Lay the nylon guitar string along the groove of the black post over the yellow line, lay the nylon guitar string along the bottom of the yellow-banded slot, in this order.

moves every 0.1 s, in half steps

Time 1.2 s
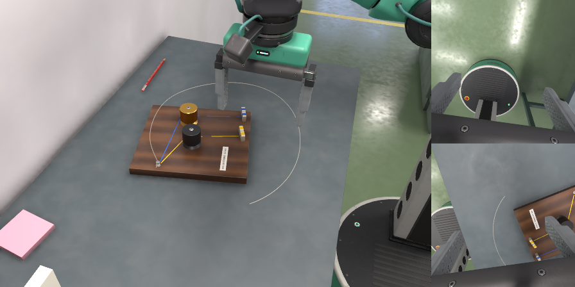C540 R519593377501600500405501532110e517547469 L620581305500600499405500531110e712539314

R503498503500500500496 L503498501
R499502513498502501500
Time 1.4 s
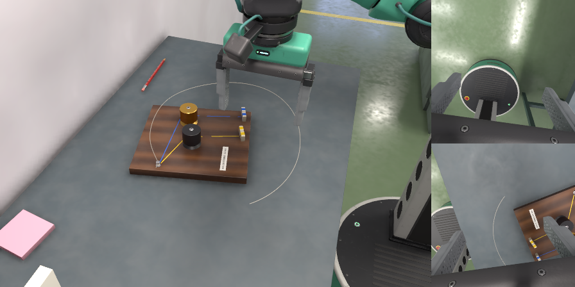C540 R519593377501600500405501532106e517547469 L620581305500600499405500531110e712539314

R491506530498504501493
R490508537496504502500e485578526
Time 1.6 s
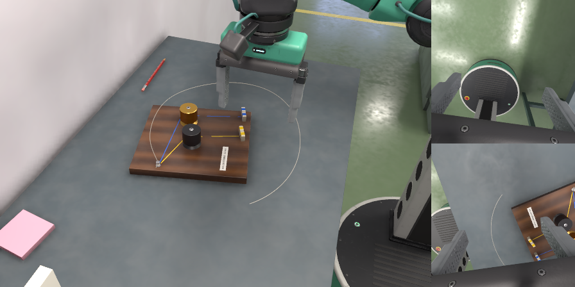C540 R517594380500600499406500533099e516552472 L620581305500600499405500531110e712539314

R492508532e482590514 L502498504
R494508527498502501500e489570509
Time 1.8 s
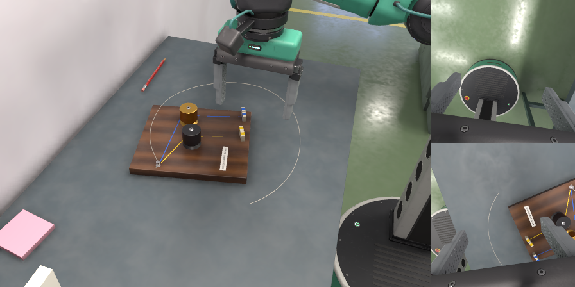C540 R516595383500600498406501534099e514562474 L620581305500600499405501531110e712539314

R494506527e499536518
R494504527499502503500e510496528
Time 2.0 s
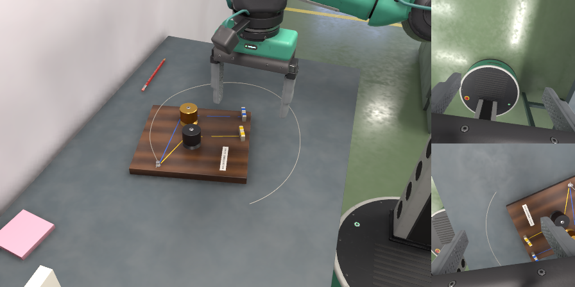C540 R515596385500600497406501534099e514566476 L620581305500600499405501531110e712539314

R495504528499504503500e519470538
R495506528498504501500e525456541
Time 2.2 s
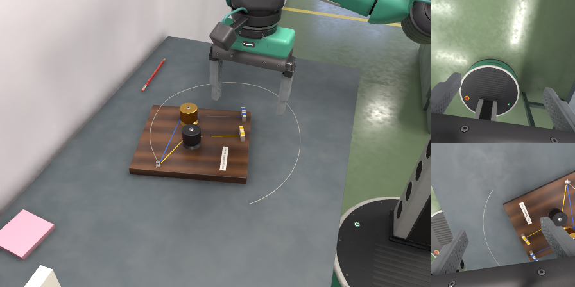C540 R515597388499600497407500536099e516563480 L620581305500600499405500531110e712539314

R488508538496504502492e535446550
R476516565493506503500 L503498501
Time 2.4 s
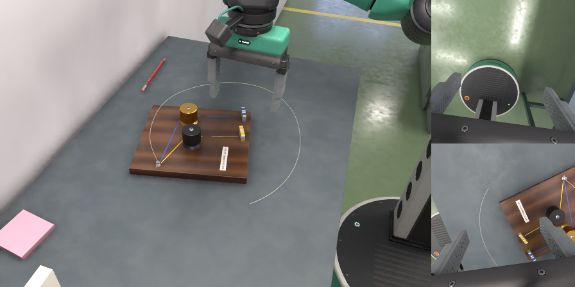C540 R513598392498600495407500537091e520557486 L620581305500600499405500531110e712539314

R470524590491510504486
R469526603491510504500
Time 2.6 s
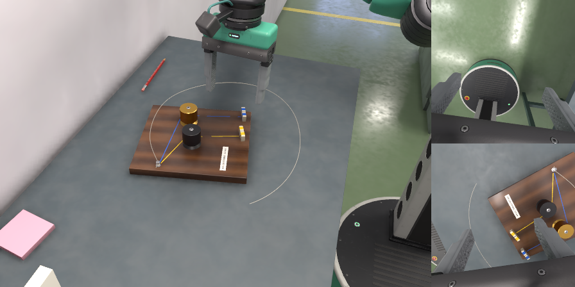C540 R509602402497600492409500541082e528549496 L620581305500600499405500531110e712539314

R469526602491510504492
R466528601491510504500
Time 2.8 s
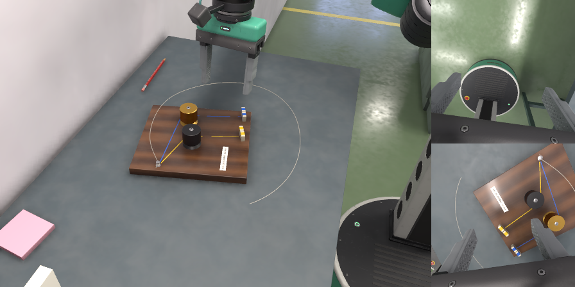C540 R506605412495599488410501544074e537546506 L620580305500600499405500531110e712539314

R467528598492510506492
R467528598492510506500
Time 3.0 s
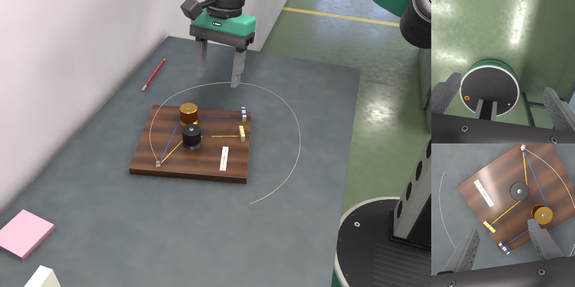C540 R502608422493599485412501547066e545545513 L620581305500600499405500531110e712539314

R468528600492512506492
R468528600492512506500
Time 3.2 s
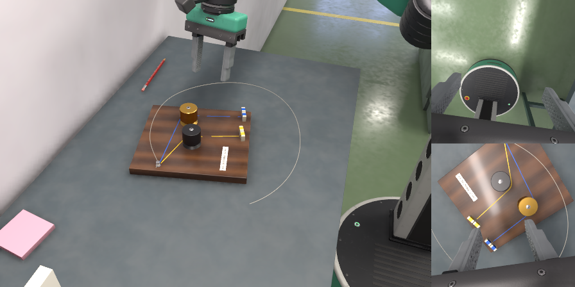C540 R498611433490598482414501551058e553545519 L620581305500600499405500531110e712539314

R470528599494510505491
R468528600494510507500
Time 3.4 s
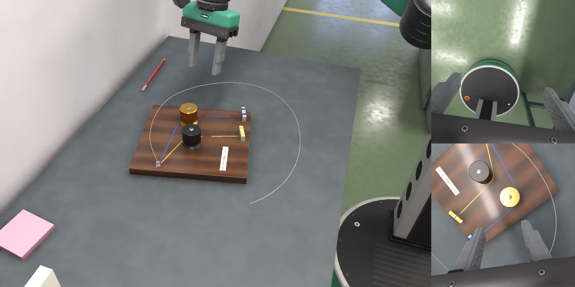C540 R495613440489597480415501553049e559547524 L620580305500600499405500531110e712539314

R467528598492510508492
R469528597492510506500
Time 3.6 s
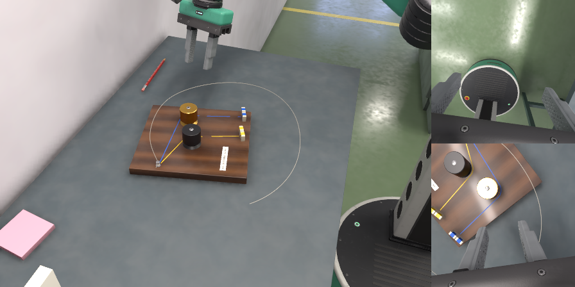C540 R491617451485596478417500556041e565549528 L620581305500600499405500531110e712539314

R469526597494510505493
R471524592494510507500
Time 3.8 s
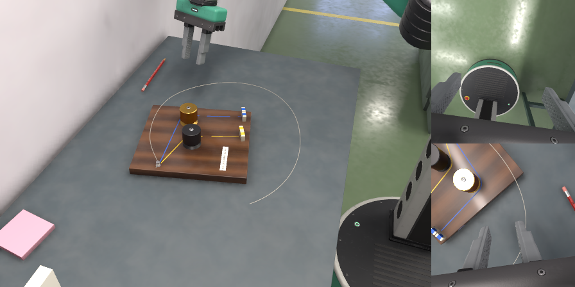C540 R487620461483595475419501559034e570552532 L620581305500600499405500531110e712539314

R476522579496510506497
R482516558497508503500
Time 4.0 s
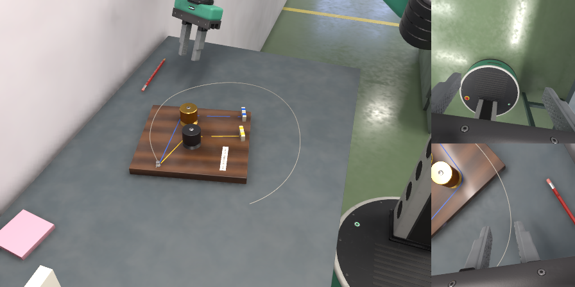C540 R484623471480594474422500562031e573555534 L620580305500600499405500531110e712539314

R490510537497504503500
R497502517
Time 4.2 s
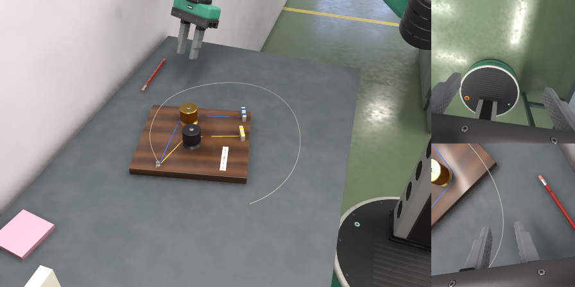C540 R482624474478594473422500563031e574557535 L620581305500600499405500531110e712539314

hold
hold
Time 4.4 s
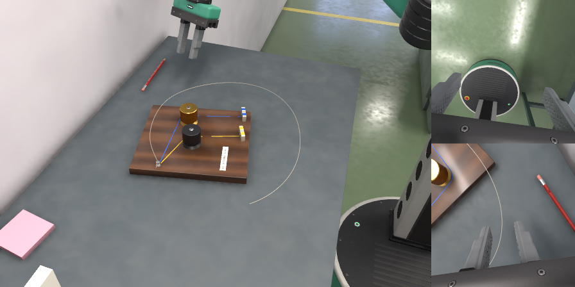C540 R482623474478594473422500563031e575557535 L620581305500600499405500531110e712539314

R503498501
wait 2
R503496503
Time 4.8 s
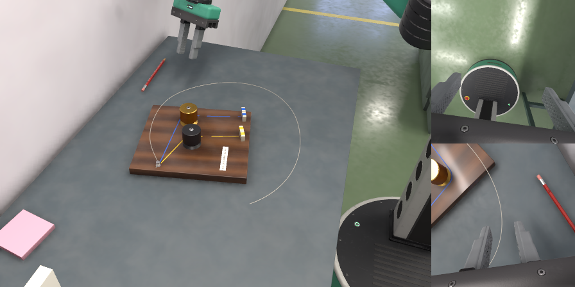C540 R482624474478594473422500563031e575557535 L620581305500600499405500531110e712539314

hold
hold
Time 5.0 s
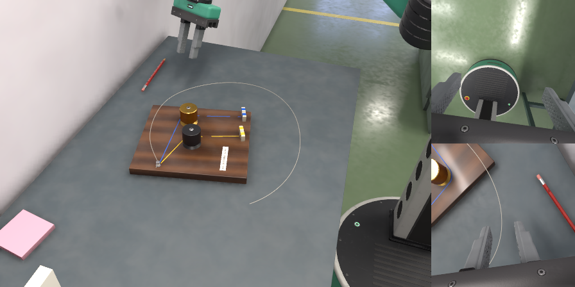C540 R482623474478594473422500563031e575557535 L620581305500600499405500531110e712539314

hold
R499514494
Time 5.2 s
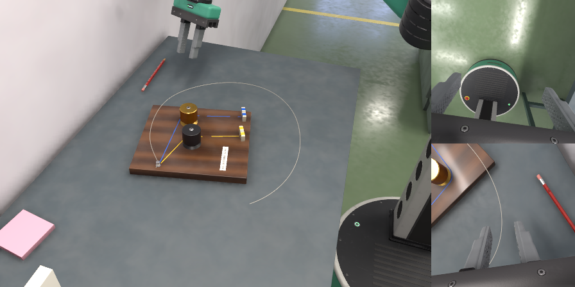C540 R482624474478594473422500563031e575557535 L620581305500600499405500531110e712539314

R493534484500498500500
R483558472500494500500
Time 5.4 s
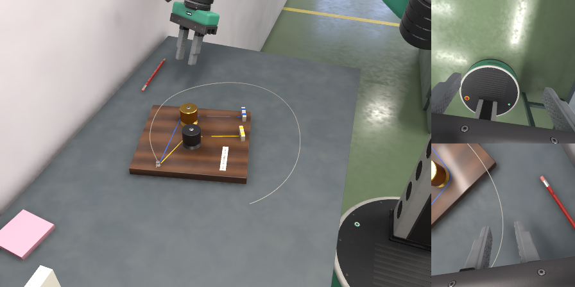C540 R481628472479594473422500562031e573558534 L620580305500600499405500531110e712539314

R478574466500494500500
R479574468500494500500e450536485
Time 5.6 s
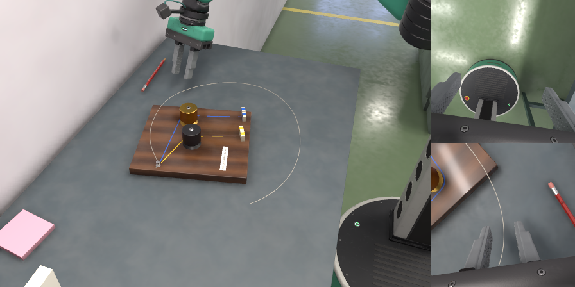C540 R478637468480594472420500560031e567561533 L620581305500600499405501531110e712539314

R484564474
R490548483
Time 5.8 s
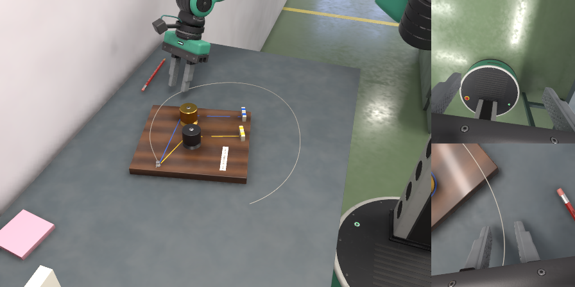C540 R476644465480594472420500560031e563565532 L620581305500600499405501531110e712539314

R495532489
R500514496
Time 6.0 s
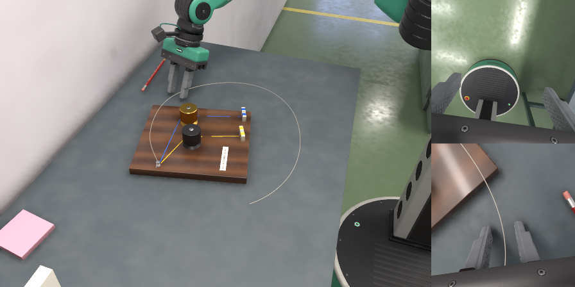C540 R476647464480594472420500560031e561566531 L620581305500600499405500531110e712539314

hold
hold
R501498502500500500469
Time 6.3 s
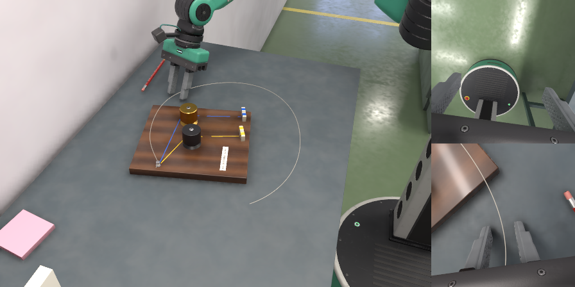C540 R476647464480594472420500560031e560566530 L620581305500600499405500531110e712539314

R501498502
hold
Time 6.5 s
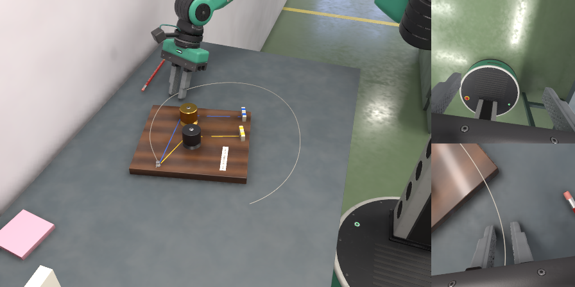C540 R476647464480594472420500560010e560566530 L620581305500600499405500531110e712539314

hold
hold
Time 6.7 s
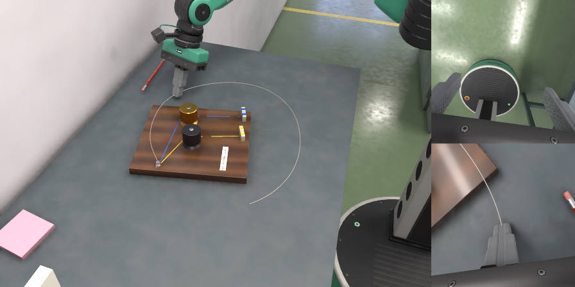C540 R476647464480594472420500560000e560566530 L620581305500600499405500531110e712539314

hold
R506480499501502502500
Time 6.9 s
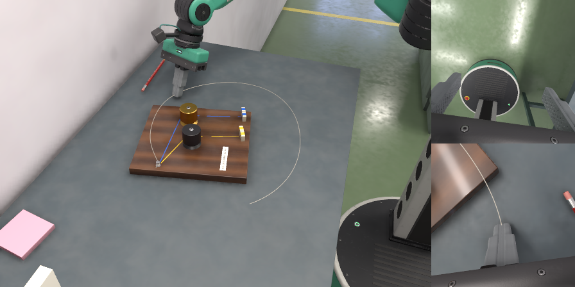C540 R476647464480594472420500560000e560566530 L620581305500600499405501531110e712539314

R513458499501504502500
R528438494500510500500
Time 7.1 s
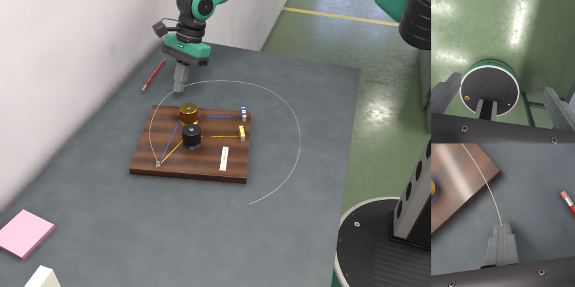C540 R477642464479594473421500561000e562564531 L620581305500600499405501531110e712539314

R542428490499518498500
R554430485499524498500
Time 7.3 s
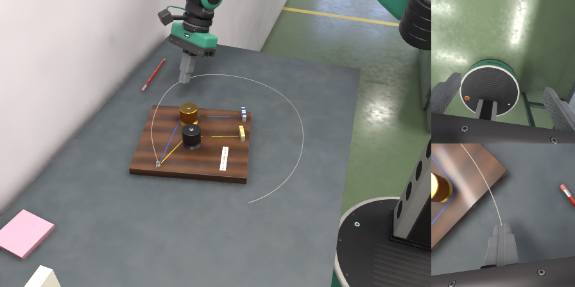C540 R482634463477594475426500567000e566559532 L620581305500600499405501531110e712539314

R560442482502526499500
R552458484502522499500e526464499
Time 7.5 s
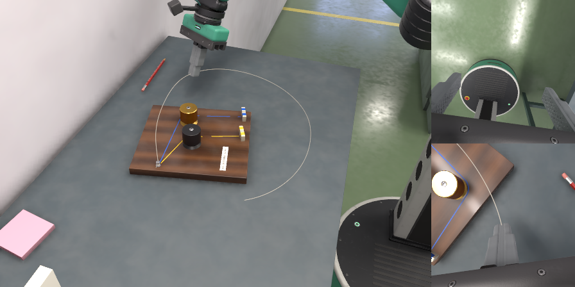C540 R489629461475594479433499574000e570553532 L620581305500600499405500531110e712539314

R536472488499516498500
R517486495
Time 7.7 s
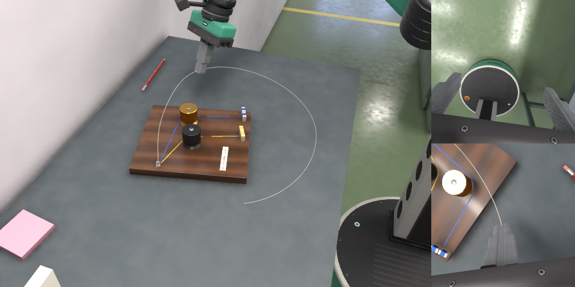C540 R492626459475595480436500577000e572551532 L620581305500600499405500531110e712539314

hold
R503498501500500500500
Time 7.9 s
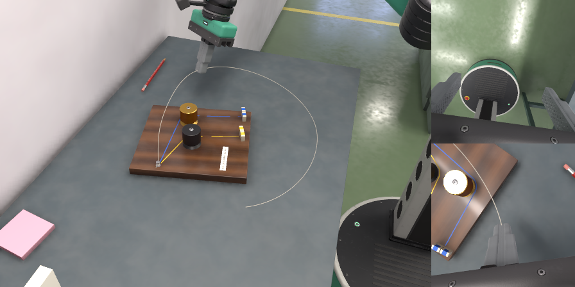C540 R492626459475595479437500577000e573551532 L620581305500600499405501531110e712539314

hold
hold
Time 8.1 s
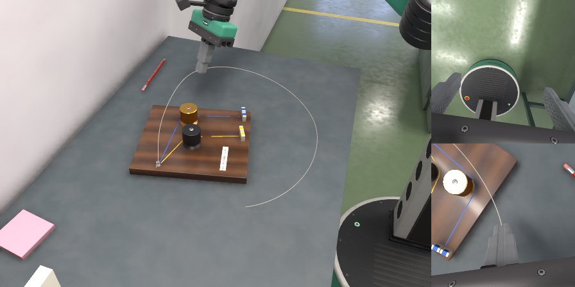C540 R492626459475595480437500577000e573551532 L620581305500600499405501531110e712539314

R515496495500506500500
R529494487501514497500
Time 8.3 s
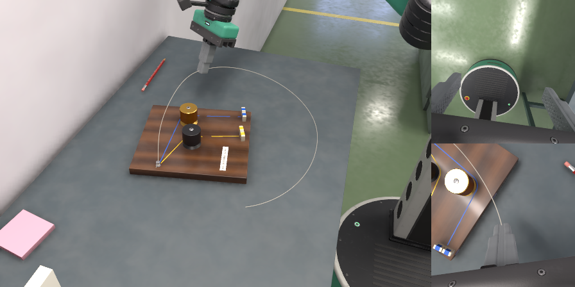C540 R493626459474595481439500579000e573550532 L620581305500600499405501531110e712539314

R548490479502524495500
R561490471505530491500
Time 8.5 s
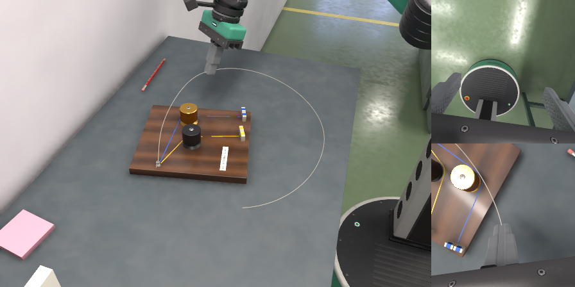C540 R499625456475595484447500585000e574546531 L620581305500600499405501531110e712539314

R566492466506532489500
R565500464507530486500e476468476
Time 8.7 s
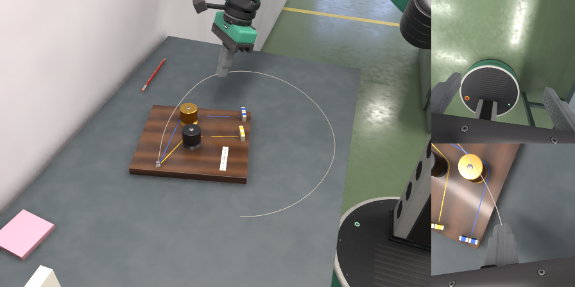C540 R506625452477597490457500590000e573541529 L620581305500600499405500531110e712539314

R560512467507530482500
R556524469507528477500
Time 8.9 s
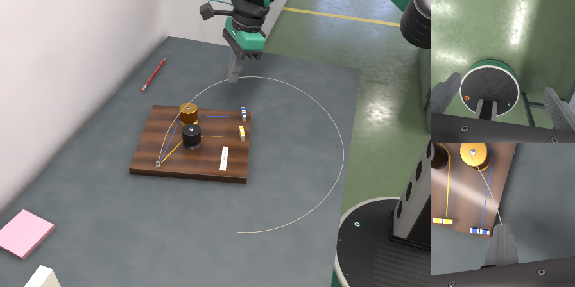C540 R512627449484599495468499595000e570539526 L620581305500600499405500531110e712539314

R550538474508524473500
R547546477505520472500
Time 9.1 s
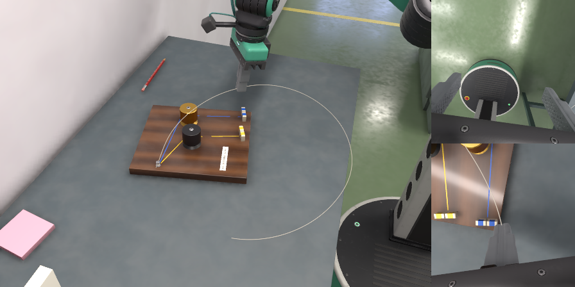C540 R517632446493600499476499597000e564537522 L620581305500600499405501531110e711539314

R543538474504520479500
R541522464506524489500
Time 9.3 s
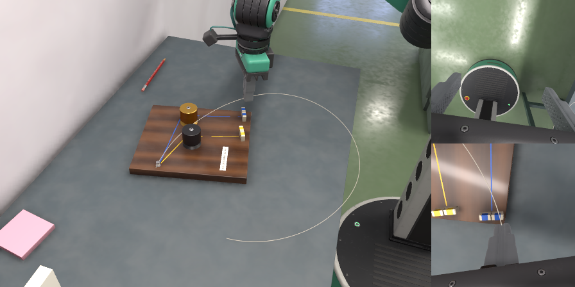C540 R521636443500600501483499599000e558538520 L620581305500600499405501531110e712539314

R539508459507528497500
R534502459508528503500
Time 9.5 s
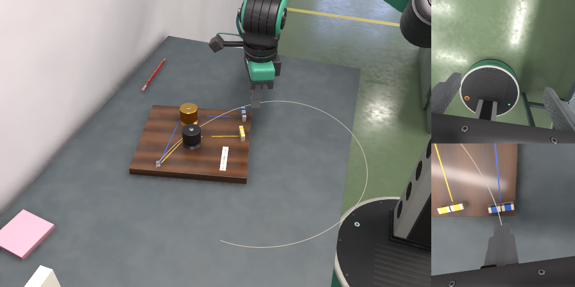C540 R525636439500600504494496600000e553537516 L620581305500600499405500531110e712539314

R521498464510530509500e454504466
R513498470516530511500
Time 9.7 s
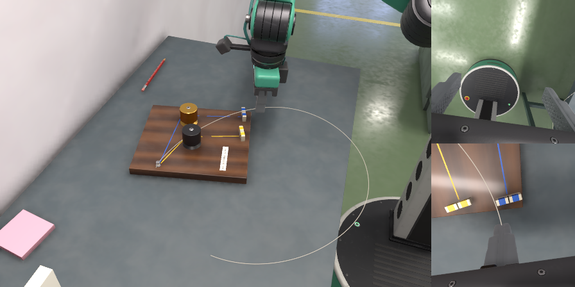C540 R527636435498600509505492600000e549537512 L620581305500600499405500531110e712539314

R508498474517530510500
R510500474518528512500
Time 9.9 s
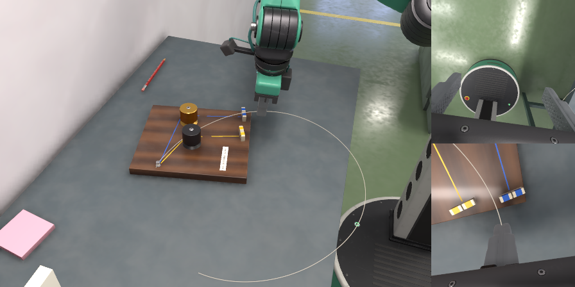C540 R527636432495599516516485598000e543538507 L620581305500600499405501531110e712539314

R512504468519522513500
R516508462519516513500
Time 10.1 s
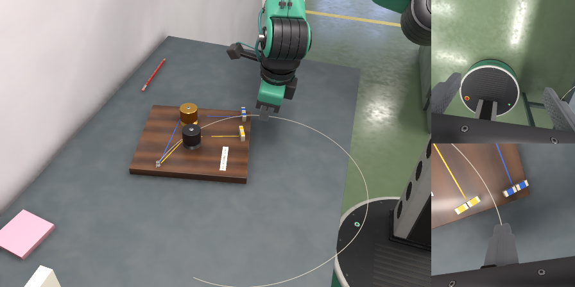C540 R529637429492597523524479595000e536540501 L620581305500600499405501531110e712539314

R517510464516508512500
R516508471512500512500
